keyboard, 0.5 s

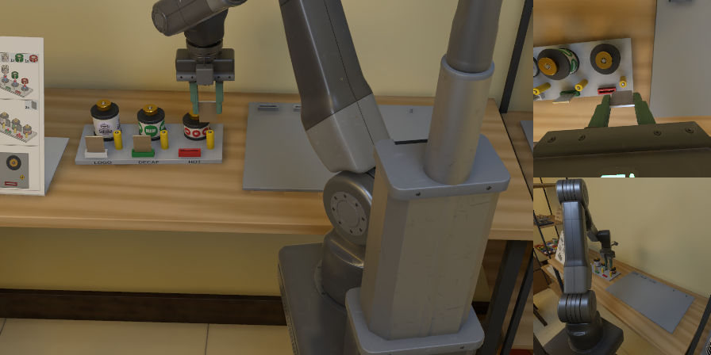R -108 857 1302, 0 100 0, 100 0 2, 35. Base. Camera 975, 1 62 78, 100 -1 0

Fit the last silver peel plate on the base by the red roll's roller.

> a33 f25 s18 x10
